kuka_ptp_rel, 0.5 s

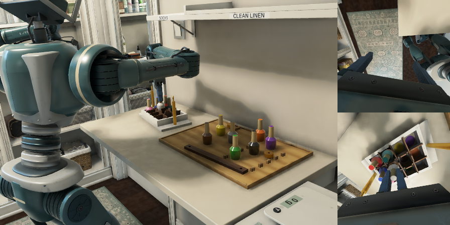R joints 86 22 -85 83 -95 93 108, 515 -82 97, 2 -1 -100, -74 -67 -1, 15. L joints 145 74 -119 133 -63 98 -162, 290 282 231, 0 0 -100, -64 -77 0, 110. Torso joints 402. Base. Camera -594 -876 483, 78 53 -32, 54 -84 -8

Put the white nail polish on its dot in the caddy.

R: PTP_REL {A1 -1.77, A2 -0.04, A3 -0.97, A4 -0.24, A5 -1.40, A6 -1.86, A7 -0.14}
R: GRIP(0.0)
